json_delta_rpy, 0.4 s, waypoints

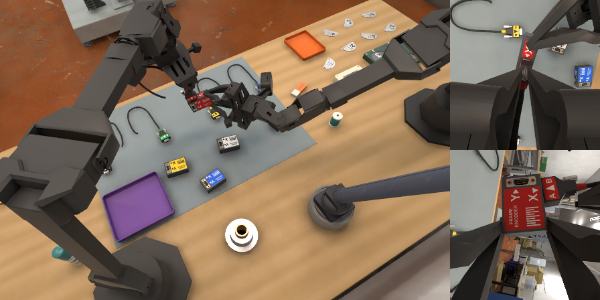R 366 131 138, 86 49 -15, 5 20 98, 39. L 378 174 196, 1 -20 -98, -100 2 -1, 6. Camera -88 302 678, 47 -21 -86, -48 -88 -5

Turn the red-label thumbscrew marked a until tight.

{"right": {"position": {"x": -0.5, "y": 0.3, "z": 0.0}, "rotation": {"roll": 0.1, "pitch": 0.1, "yaw": 0.0}, "grip": 0.44}, "left": {"rotation": {"roll": 3.0, "pitch": -7.2, "yaw": -39.8}, "grip": 0.07}}
